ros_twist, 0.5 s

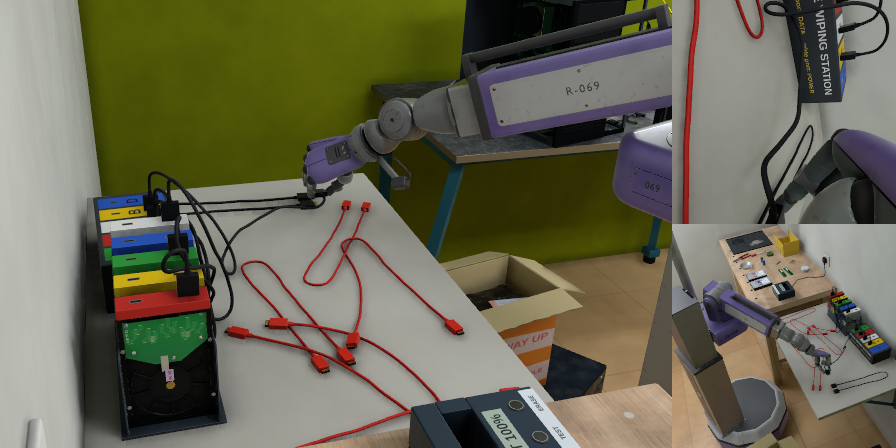R 297 -580 61, -24 -61 -75, 94 -33 -3, 3, tips 14 30 122, 15 64 123, 7 33 73, -8 29 67, -17 31 59. Base. Camera 1005 475 604, -52 -74 -43, -82 57 2

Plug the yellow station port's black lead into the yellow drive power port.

twist: {linear: {x: 0.046, y: 0.118, z: 0.141}, angular: {x: 0.95, y: -0.34, z: 0.00}}
gripper: {position: 0.000}
thumb: {thumb_x: 0.004, thumb_y: 0.022, thumb_z: -0.011}
index: {index_x: 0.005, index_y: -0.026, index_z: -0.010}
middle: {middle_x: 0.000, middle_y: 0.000, middle_z: -0.005}
ring: {ring_x: -0.001, ring_y: 0.001, ring_z: -0.004}
little: {little_x: 0.001, little_y: 0.000, little_z: -0.005}
cmd_vel: {linear: {x: 0.000, y: 0.000}, angular: {z: 0.000}}
